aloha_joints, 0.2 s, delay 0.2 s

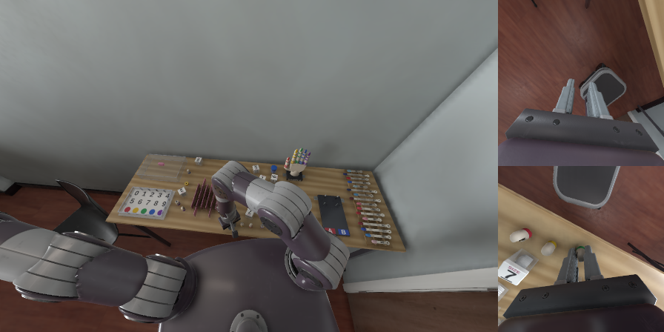R joints -42 49 44 81 -1 6 19, 308 39 23, 0 -1 -100, -41 91 0, 16. L joints 68 52 3 126 14 0 128, 175 478 120, 0 0 -100, 50 -87 0, 26. Torso joints 809. Base. Camera 15 -8 898, 60 -9 -79, -15 -99 0
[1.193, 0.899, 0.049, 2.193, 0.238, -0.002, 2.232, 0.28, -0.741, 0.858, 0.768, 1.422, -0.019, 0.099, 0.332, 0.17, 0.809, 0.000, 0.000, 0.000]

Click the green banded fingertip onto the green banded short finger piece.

[1.191, 0.919, 0.012, 2.213, 0.243, -0.005, 2.228, 0.28, -0.731, 0.628, 0.758, 1.592, -0.010, 0.168, 0.358, 0.00, 0.809, 0.000, 0.000, 0.000]
